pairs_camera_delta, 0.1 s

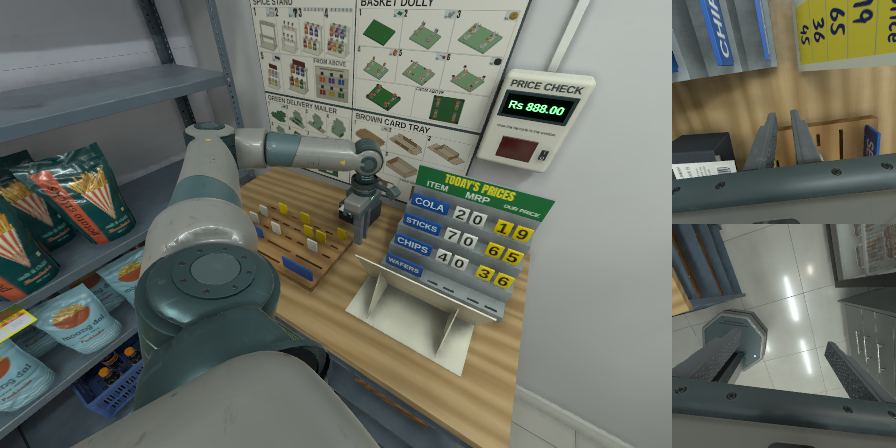R 551 345 37, 0 76 65, 54 55 -64, 128. L 73 40 782, 1 76 65, -54 55 -64, 21. Base. Head 57 41. Camera 638, 0 -76 -65

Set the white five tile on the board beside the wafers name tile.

R: position x=+0 y=+0 z=+0 rotation rx=+0.0 ry=+0.0 rz=+0.0 | L: position x=-66 y=-16 z=+20 rotation rx=+0.0 ry=-0.3 rz=+0.3 grip=+3 | base forward=+0 left=+0 turn_left=+0.0
